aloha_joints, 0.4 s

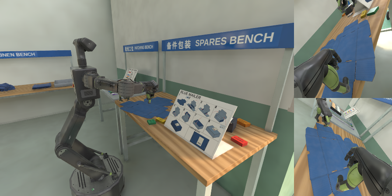R joints 82 68 -91 97 124 -50 -55, 472 -249 128, 4 17 -98, 37 91 17, 32, tips 15 14 108, 16 79 109, 6 43 74, -10 40 66, -22 39 60. L joints 53 51 -80 133 26 -56 49, 379 63 61, 14 -12 -98, -73 65 -19, 32, tips 15 -14 108, 16 -79 109, 6 -43 74, -10 -40 66, -22 -39 60. Torso joints 454. Base. Camera -119 -1263 543, 47 83 -31, 86 -50 -3
[0.933, 0.885, -1.403, 2.326, 0.457, -0.978, 0.850, 0.33, 0.015, -0.014, 0.108, 0.016, -0.079, 0.109, 0.006, -0.043, 0.074, -0.010, -0.040, 0.066, -0.022, -0.039, 0.060, 1.438, 1.192, -1.590, 1.699, 2.167, -0.870, -0.958, 0.33, 0.015, 0.014, 0.108, 0.016, 0.079, 0.109, 0.006, 0.043, 0.074, -0.010, 0.040, 0.066, -0.022, 0.039, 0.060, 0.454, 0.000, 0.000, 0.000]

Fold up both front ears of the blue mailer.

[0.938, 0.886, -1.401, 2.333, 0.463, -0.984, 0.851, 0.33, 0.015, -0.014, 0.108, 0.016, -0.079, 0.109, 0.006, -0.044, 0.074, -0.010, -0.040, 0.066, -0.021, -0.040, 0.060, 1.310, 1.027, -1.556, 1.240, 2.386, -1.133, -1.516, 0.33, 0.015, 0.014, 0.108, 0.016, 0.079, 0.109, 0.006, 0.044, 0.074, -0.010, 0.040, 0.066, -0.021, 0.039, 0.060, 0.452, 0.000, 0.000, 0.000]
